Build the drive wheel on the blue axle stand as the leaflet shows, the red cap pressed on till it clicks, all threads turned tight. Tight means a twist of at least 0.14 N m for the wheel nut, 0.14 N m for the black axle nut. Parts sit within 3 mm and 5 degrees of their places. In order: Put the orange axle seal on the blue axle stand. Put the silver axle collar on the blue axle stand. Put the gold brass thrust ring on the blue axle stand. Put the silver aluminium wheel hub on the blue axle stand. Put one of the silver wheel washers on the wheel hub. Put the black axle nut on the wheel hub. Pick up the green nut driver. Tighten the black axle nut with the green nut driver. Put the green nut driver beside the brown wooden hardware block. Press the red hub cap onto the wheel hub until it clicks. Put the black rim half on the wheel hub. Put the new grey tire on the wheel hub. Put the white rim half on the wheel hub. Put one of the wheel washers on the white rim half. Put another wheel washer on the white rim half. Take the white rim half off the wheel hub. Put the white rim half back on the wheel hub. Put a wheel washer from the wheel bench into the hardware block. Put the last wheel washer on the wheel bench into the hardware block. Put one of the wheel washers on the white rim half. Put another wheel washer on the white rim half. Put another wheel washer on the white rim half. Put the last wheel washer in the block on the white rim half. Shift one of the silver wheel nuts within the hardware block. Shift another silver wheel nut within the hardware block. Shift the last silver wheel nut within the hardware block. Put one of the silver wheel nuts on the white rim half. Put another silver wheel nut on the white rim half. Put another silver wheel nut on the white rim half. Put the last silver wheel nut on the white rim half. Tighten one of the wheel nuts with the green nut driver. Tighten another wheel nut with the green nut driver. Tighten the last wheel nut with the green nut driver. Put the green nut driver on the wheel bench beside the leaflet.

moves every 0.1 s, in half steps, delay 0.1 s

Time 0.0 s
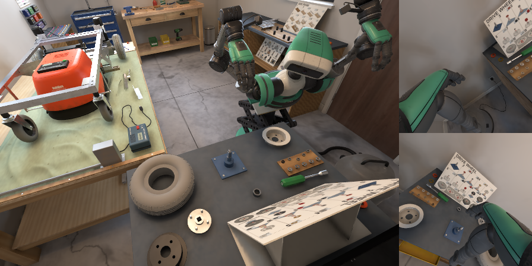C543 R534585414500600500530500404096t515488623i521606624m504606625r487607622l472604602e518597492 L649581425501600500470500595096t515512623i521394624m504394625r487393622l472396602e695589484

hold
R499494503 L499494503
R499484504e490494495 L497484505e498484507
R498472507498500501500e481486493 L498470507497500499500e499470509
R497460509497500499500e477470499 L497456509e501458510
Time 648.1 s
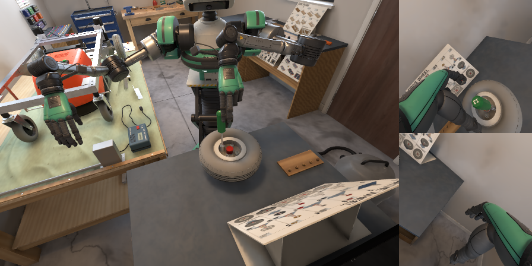C543 R387599367500600500539500408095t515492624i521602626m504602625r488603622l473600604e392586461 L514594380500600500492500600096t515510624i524399625m506397625r490460566l479461560e593567426

Re500498498 L496500502502396498500t500487500i500512500m500512500e420410481
L498500500500392498500t500488500i500512500m500512500e414408489
L500500500500390498500t500487500i500511500m500512500e406414497
L502498500500390500500t500487500i500512500m500512500e406424505
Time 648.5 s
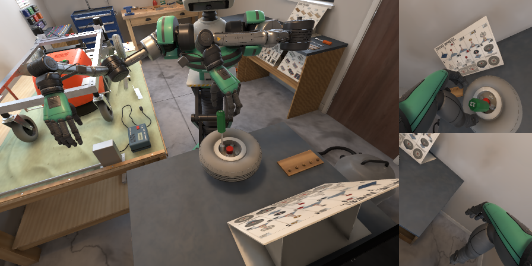C543 R387599367500600500539500408095t515492624i521602626m504602625r488603622l473600604e393586461 L513594380500600500427500568064t515494624i524416626m506414625r490460566l479461560e578552423

L502498500500392500500t500488500i500505500m500510500e406436511
L500498500500406500500t500497500i500505500m500505500e418452515
L498496500500444500500t500498500m500503500
Lm500501500
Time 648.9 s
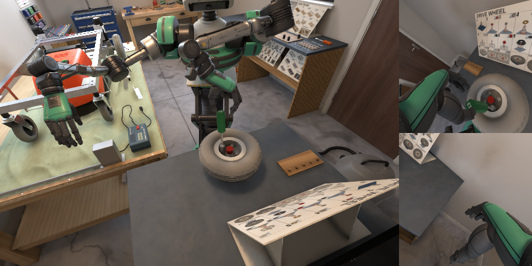C543 R387599367500600500539500408095t515492624i521602626m504602625r488603622l473600604e393586461 L513593380500600499400500504043t515483624i524425626m506425625r490460566l479461560e560538425

Lt500493499i499504499m500504499r500500499l500500499
Lt500498500i500500499m500501500r500499500l500501500
L502500502500500500500i500499500r500500501
Lr500500501
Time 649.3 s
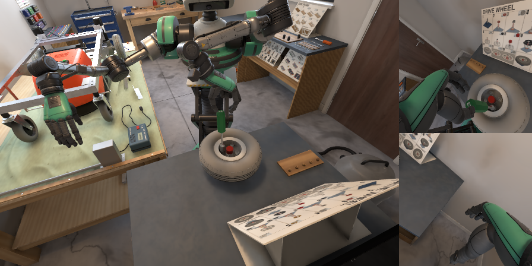C543 R387599367500600500539500408095t515492624i521602626m504602625r488603622l473600604e393586461 L514593380500600500400500501037t515479624i523428625m506427625r490459566l479461559e558538426

L498508500e496496502
L500518500l500499500e496496502
L500526500e496500500
L500530502e494502498
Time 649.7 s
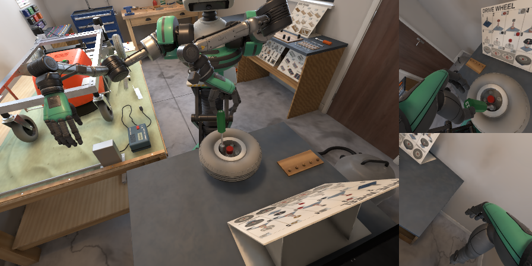C543 R387599367500600500539500408095t515492624i521602626m504602625r488603622l473600604e393586461 L513596380500600500400500501039t515480624i524426625m506427625r490460567l479461560e557537426

L500530500e496504498
L500528500e498508496
L500528500e500510496
L500526502
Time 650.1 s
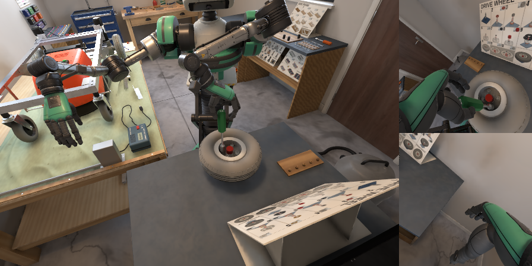C543 R387599367500600500539500408095t515492624i521602626m504602625r488603622l473600604e393586461 L513602380500600500400500501039t515480624i524426625m506427625r490460567l478461560e556538426

L500518500
hold
hold
hold
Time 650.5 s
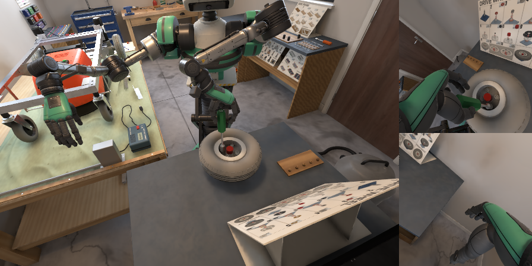C543 R387599367500600500539500408095t515492624i521602626m504602625r488603622l473600604e393586461 L513605380500600500400500501039t515480624i524426625m506427625r490460567l478461560e556540425

Lt500496500i500504500m500504500
Lt500495500i500505500m500505500
Lt500495500i500505500m500505500
Lt500496500i500505500m500505500
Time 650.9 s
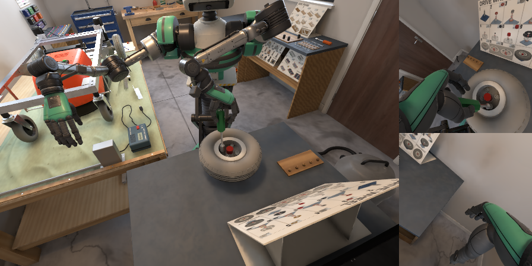C543 R387599367500600500539500408095t515492624i521602626m504602625r488603622l473600604e393586461 L513605380500600500400500501031t515477624i524430625m506431625r490460567l478461560e556540425

Lt500496500i500505500m500505500
Lt500496500i500505500m500505500
Lt500496500i500505500m500505500
Lt500496500i500505500m500505500
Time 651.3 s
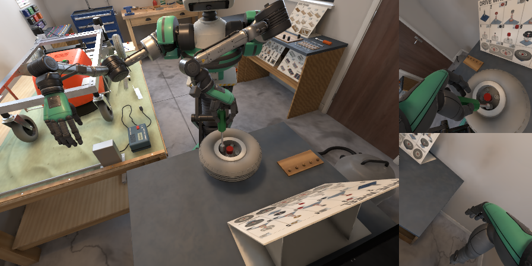C543 R387599367500600500539500408095t515492624i521602626m504602625r488603622l473600604e393586461 L513605380500600500400500501021t515472624i524436625m506437625r490460567l478461560e556540425

Lt500496500i500505500m500505500
Lt500495500i500505500m500505500
Lt499500500i500505500m500500499
Li500506500m500499500
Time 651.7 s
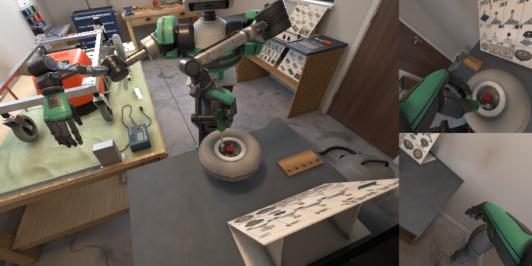C543 R387599367500600500539500408095t515492624i521602626m504602625r488603622l473600604e393586461 L513605380500600500400500501011t516468625i524442626m507441626r490460567l478461560e556540425

Li500506500
Lt500496499i500501499m500501499r500500499
Lt501490498i499502498m500505498r500500498l501500498
Lr500500497
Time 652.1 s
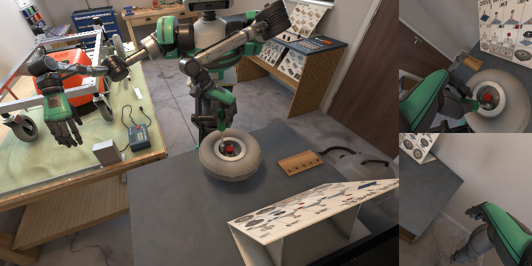C543 R387599367500600500539500408095t515492624i521602626m504602625r488603622l473600604e393586461 L513605380500600500400500501008t515468624i524448625m507440625r490460566l478461560e556540425

L500500502500502500500t500494499r500500497l501500497
L500498502500508500500r500500497
L500498502500524500500r500500497l500500498
L500498500500562500500i500501500r500500497l500500498
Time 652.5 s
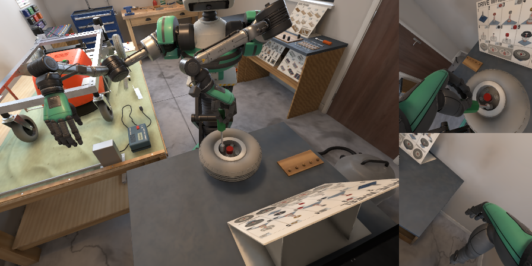C543 R387599366500600500539500408095t515492624i521602626m504602625r488603622l473600604e393586461 L514605380500600500400500505000t516461623i523448624m507444624r490460562l479461556e557540425

L500498500500596500500r500500497l500500498e560470517
L500498502500614500500t500498499i500502500m499502500r500499498l500499498
L502498502498618500500t500496499i499503500r500499498l500499498e590476527
L502498502498618500500t499495498i499504499m500503499r500499498l500499498
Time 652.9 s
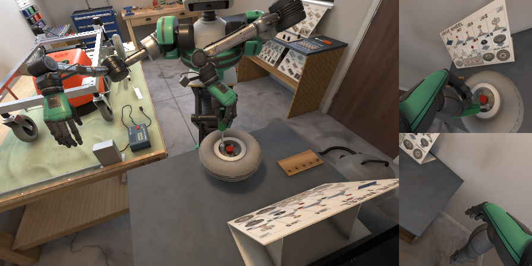C543 R387599367501600500539500408095t515492624i521602626m504602625r488603622l473600604e393586461 L513605380500600500425500567000t517459623i523449625m506446624r490459559l479460554e568535427

L502498502498616500500t499494498i499505498m500503499r500499498l500499498e604500535
L502498502500616500500t499492497i499506498m500504499
L504496502500616500500t500492497i499506498r499499498l500499499
L506496502498612500500t499497499i499504498m500500501r499499498l500499498e590536535
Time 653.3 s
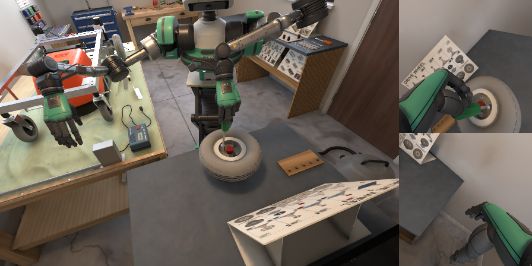C543 R387599367501600500539500408095t515492624i521602626m504602625r488603622l473600604e393586461 L513606380501600501499499600000t517457622i524449625m506449623r490458557l478459552e588535433

L506498500498608502500t499502501i500502499m500497501l500500499
L504498500498584502500m500498501r500500501l501501501
L504498498498542502500i499502500r500500503l501501503
Lr500501503l501501503
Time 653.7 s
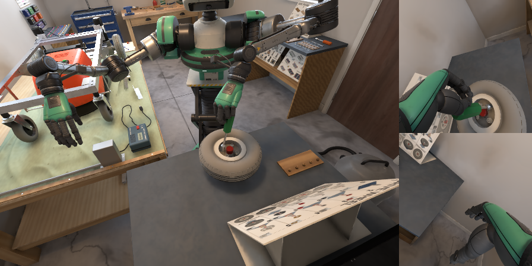C543 R387599367501600500539500408095t515492624i521602626m504602625r488603622l473600604e392586461 L513605380501600500561500579000t517458623i524449625m506447624r490458556l478459551e602543437

Li499503499r500501503
L502500502500500500500t498500500l500501501
Lr500500501l500500501
hold
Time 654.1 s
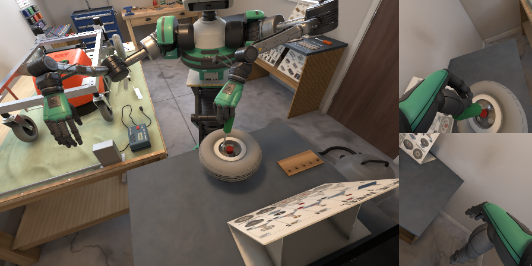C543 R387599367501600500539500408095t515492624i521602626m504602625r488603622l473600604e393586461 L513605380501600499563500578000t517459623i524449625m506447624r490459560l478460554e603544437

hold
hold
L504480498
L504462500
L502452500
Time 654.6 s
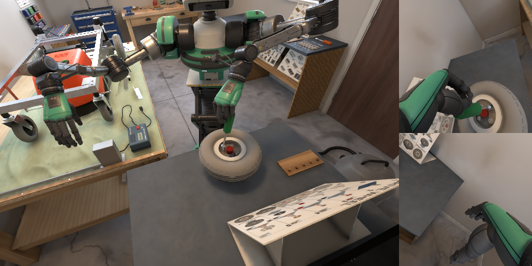C543 R387599366500600500539500408095t515492624i521602626m504602625r488603622l473600604e393586461 L513603380501600499562500578000t516459623i524449625m506447624r490459560l478460555e603543437

L502452500
L500452500
L500460500t500494498i499505499m500503499r500500501
L500476500t502481492i497511496m499509496r500500501
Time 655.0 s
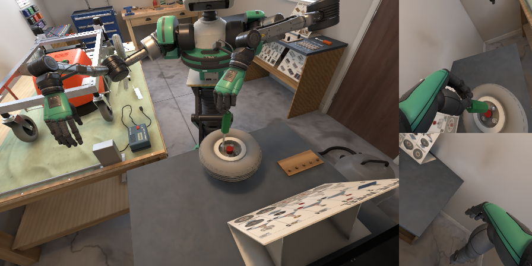C543 R387599367500600500539500408095t515492624i521602626m504602625r488603622l473600604e393586461 L513593380501600499562500578000t515459623i524450625m506447624r490459560l478460555e603541439

Lt504470484i495516492m499514492r500499499l501500499
Lt503478490i496512494m500510495r500499497l501499498
Lt502488495i497507497m500505498
Lt501497499i499503499m499500500r500499497l500499498
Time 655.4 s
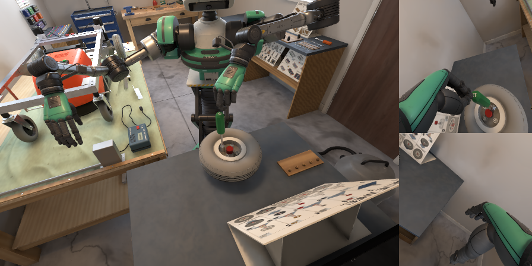C543 R387599367500600500539500408095t515492624i521602626m504602625r488603622l473600604e393586461 L513591380501600499562500578000t515455622i524451625m507450623r490458559l479459553e603540439

Lt500503500i501500500m498498501l500500498
Lt500504500i501499500l500500499
Lt500511502i501488503m499503496l500500499
Lt499526505i499469504m499511480r500501501l500500501
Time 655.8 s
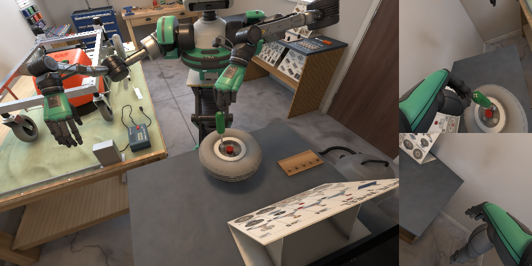C543 R387599367500600500539500408095t515492624i521602626m504602625r488603622l473600604e393586461 L513591380501600499562500578000t515458622i525449626m505449624r490457557l478459551e603540439

Lt499545503i494454500m500510462r500502503l500500502
Lt501541499i492460496m501502460r500502507l500501503
Lt501527496m501497476r500501505l500501505
Lt501514496i496489496l500501503
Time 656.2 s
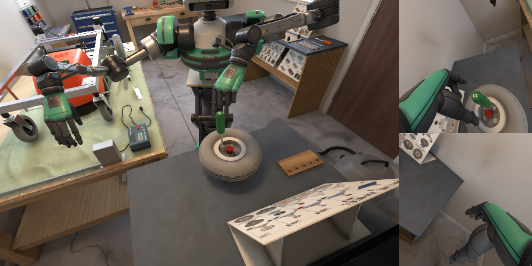C543 R387599367500600500539500408095t515492624i521602626m504602625r488603622l473600604e393586461 L513591380501600499562500578059t515504625i519401626m505458581r490460562l478459554e603540439

Lt500506498i497496498m501499496r500500502
Lr500500502l500500502
Lr500500502
Lm500500499r500500502
Ll501501502
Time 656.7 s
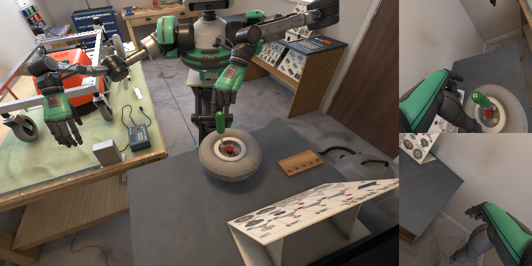C543 R387599367500600500539500408095t515492624i521602626m504602625r488603622l473600604e393586461 L513591380501600499562500578072t515512623i515394623m507457575r490460565l478460558e603540439

hold
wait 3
L500500500500462500500t500491502i500510502e482472502
L500500500500430502500t500486502i500516502
L498498502498444500500t500484501i500517501
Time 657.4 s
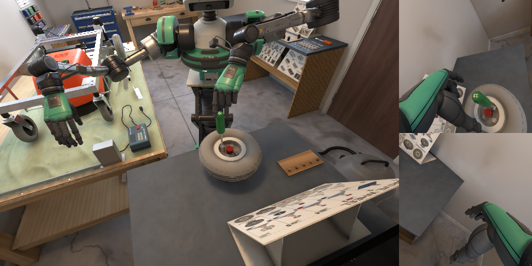C543 R388599366500600500539500408095t515492624i521602626m504602625r488603622l473600604e393586461 L513592380501600500548500588064t515507624i515400625m506457574r490460566l479461560e602539439

L498498502498476500500t500489500i500513500
Lt500490500i500505500
Li500506500
Lt500495500
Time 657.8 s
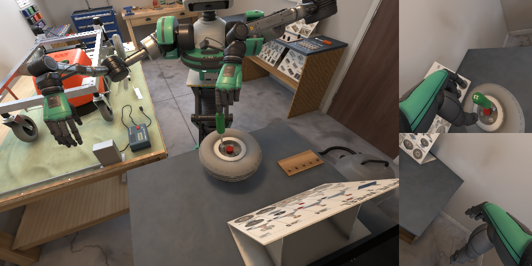C543 R387599367500600500539500408095t515492624i521602626m504602625r488603622l473600604e392586461 L513591380500600499532501595040t515492625i515415625m506457574r490460566l479461560e599535439

Lt500497500
Lt500499500i500502500
L498500502t500491499i500510499m500500498r500500498l500500499
Lt500501500i500501500m499500500r499500500l501500500
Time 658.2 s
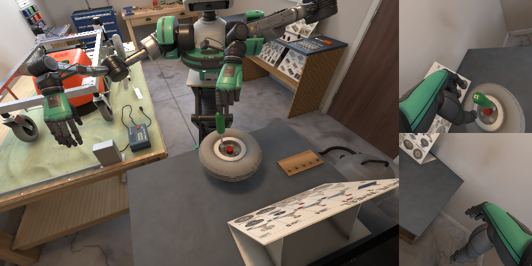C543 R387599367500600500539500408095t515492624i521602626m504602625r488603622l473600604e393586461 L513591380500600499532501595034t515488625i515420625m506457574r490460566l479461560e599534439

Lt500501500i500497500m500500501l500500501
Lt500503500m500500501r500500501l500500501
hold
L492502500502500500500
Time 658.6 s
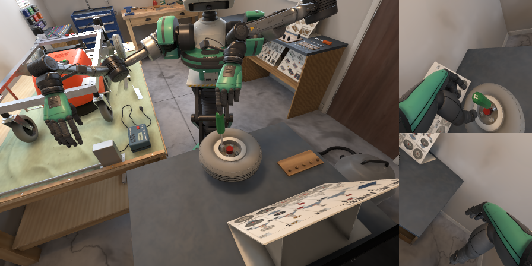C543 R387599367500600500539500408095t515492624i521602626m504602625r488603622l473600604e393586461 L513592380500600499532501595034t515487624i515420625m506457575r490460566l479461560e598534439

L480508500
L478516500502502502500
L488524500
L498526500e498502496
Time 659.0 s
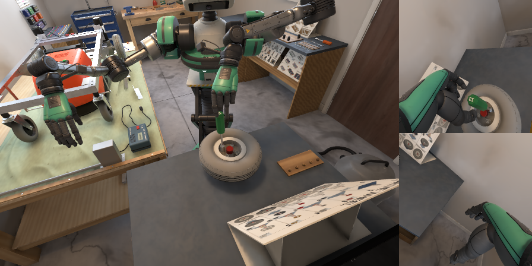C543 R387599367500600500539500408095t515492624i521602626m504602625r488603622l473600604e393586461 L510594381500600500533500595034t515487624i515420625m506457575r490460566l479461560e596535437

L502526502
L502524502
L502526500
L502526498
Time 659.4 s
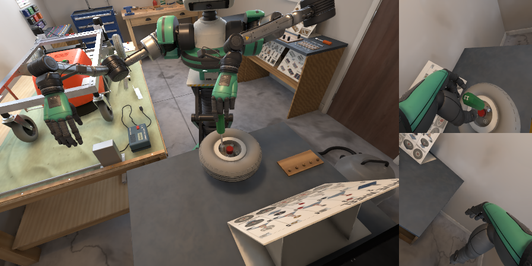C543 R387599367500600500539500408095t515492624i521602626m504602625r488603622l473600604e393586461 L510599381500600500533500594034t515487624i515420625m506457575r490460566l479461560e596536436

L504526498
L504518500
L502508502
hold
